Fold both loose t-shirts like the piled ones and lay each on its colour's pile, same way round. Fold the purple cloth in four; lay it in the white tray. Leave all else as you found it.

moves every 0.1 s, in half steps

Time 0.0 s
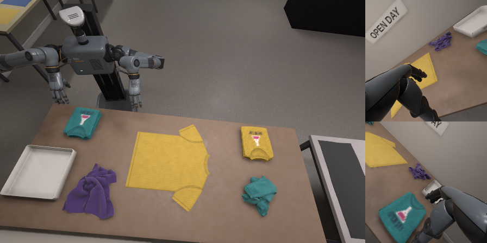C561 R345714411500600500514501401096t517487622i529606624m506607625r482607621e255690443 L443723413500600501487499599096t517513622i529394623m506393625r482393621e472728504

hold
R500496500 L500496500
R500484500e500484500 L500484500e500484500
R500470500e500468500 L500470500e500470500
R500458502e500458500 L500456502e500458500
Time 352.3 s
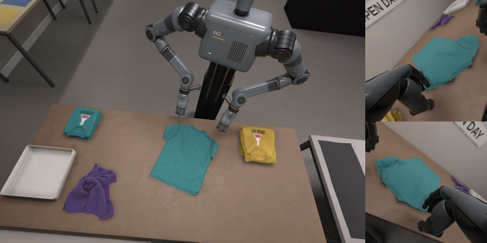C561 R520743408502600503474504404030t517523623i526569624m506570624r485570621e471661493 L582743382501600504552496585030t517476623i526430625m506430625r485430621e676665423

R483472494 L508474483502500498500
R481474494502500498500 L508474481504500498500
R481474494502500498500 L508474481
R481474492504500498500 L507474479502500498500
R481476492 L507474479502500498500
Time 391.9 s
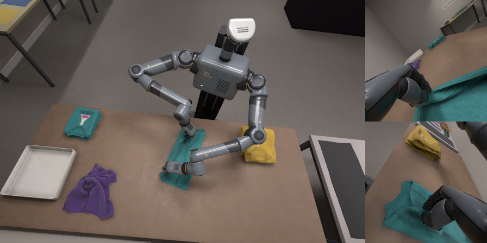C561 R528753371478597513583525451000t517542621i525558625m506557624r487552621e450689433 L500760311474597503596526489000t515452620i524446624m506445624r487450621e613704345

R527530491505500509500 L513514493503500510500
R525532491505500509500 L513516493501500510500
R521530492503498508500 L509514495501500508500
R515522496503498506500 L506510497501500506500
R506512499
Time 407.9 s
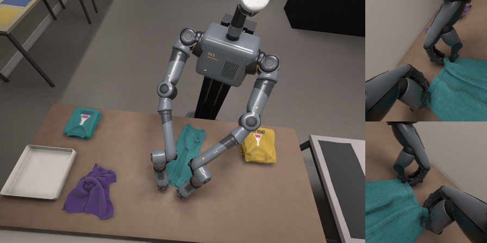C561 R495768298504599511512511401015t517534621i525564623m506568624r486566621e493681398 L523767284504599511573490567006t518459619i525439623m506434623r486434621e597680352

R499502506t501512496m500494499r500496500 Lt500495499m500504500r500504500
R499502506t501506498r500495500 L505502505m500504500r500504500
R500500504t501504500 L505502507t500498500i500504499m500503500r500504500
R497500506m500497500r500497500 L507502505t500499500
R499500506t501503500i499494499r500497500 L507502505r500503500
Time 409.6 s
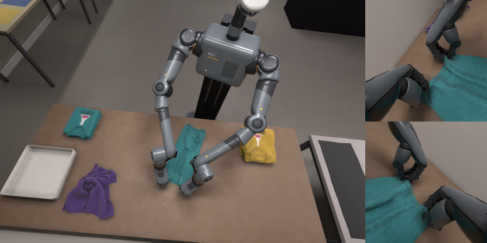C561 R494768301505599511512511401000t517544620i525558624m506559624r487555621e487683402 L526767287504599512573489567000t517454620i524443624m506445623r487447621e604681351

Lt503483492i499515494
Rt503518492 Lr500501500
Lt504483492m500505498
R498502502 Li499515494m500506498r500501500
Ri499484494m500492496
Rm500491496 Lr500501500
Lt504483492i499515494
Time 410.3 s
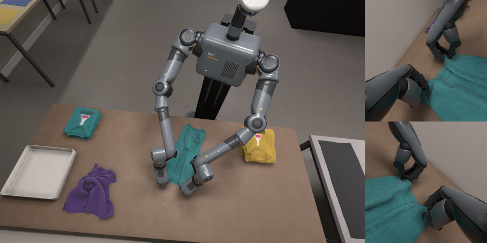C561 R494768301505599511512510401000t517544621i525559624m506559624r487553621e487683402 L526767287504599512573489567000t516452620i524444624m506447623r487448621e604681351

Rt503519491r500499500 Lr500501500
hold
Li499515494m500506497r500501500
hold
Lt504483492
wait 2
Li499516493
Lr500501500
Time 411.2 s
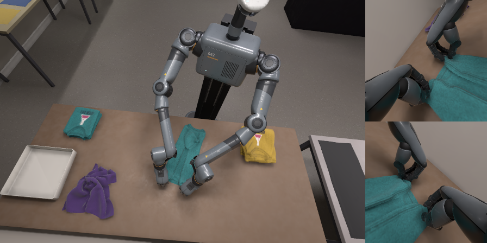C561 R494768301505599511512510401000t517544621i525559624m506559624r487553621e487683402 L526767287504599512573489567000t515451620i524444624m506447623r487450621e604681351

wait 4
Lm500507497
hold
hold
hold
R500494500 L502496502498500500500
R500484500 L503486506
R500470500498500502500 L507474511498500502500
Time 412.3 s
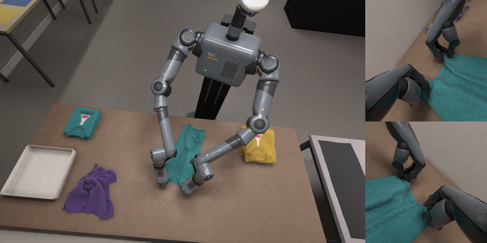C561 R494766301504599511512511401000t517544621i525558624m506559624r487553621e485683403 L526765288504599511573490567000t515451620i524445624m506446624r487450621e607680350

R504462502496500502500 L506464515496500502500e544484485
R503460508496500502500 L508462517496500502500
R505462511496500502500 L506462519496500502500
R506464515496500502500 L506464519496500502500
R508466519496500502500e463492526 L506464517496500502500
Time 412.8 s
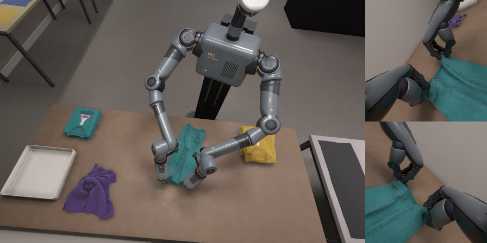C561 R495756303502600507511507401000t517544621i525558624m506559624r487553621e476682409 L528756292503600507573493568000t515451620i524445624m506446624r487450621e618677347

R506472519496500502500 L507470513496500502500
R506480515 L505478511
R505490509 L503490506
L500498502
hold
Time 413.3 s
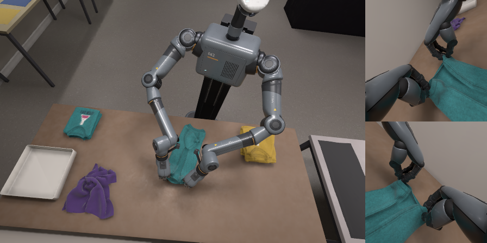C561 R496752306502600506511505401000t517544621i525558624m506559625r487553621e471681413 L529752294502600505573495568000t515451620i524445624m506446624r487450621e623676347

hold
hold
hold
hold
R501492506498500500500 L503490506498500502500
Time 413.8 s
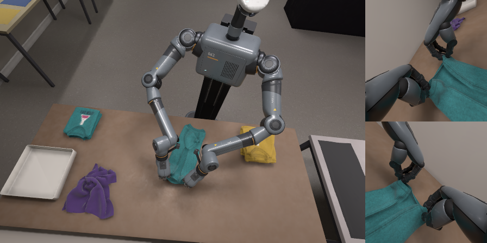C561 R496751306502600505511505401000t517544621i525558624m506559625r487553621e471681413 L528752294502600505574495568000t515451620i524445624m506446624r487450621e623676347

R504482515496500500500 L506480515
R507472525496500502500 L509472523496500502500
R512466532494500503500 L511466529494500501500
R514466536494500503500 L514464534494500503500
R514468536496500502500 L514466534494500503500
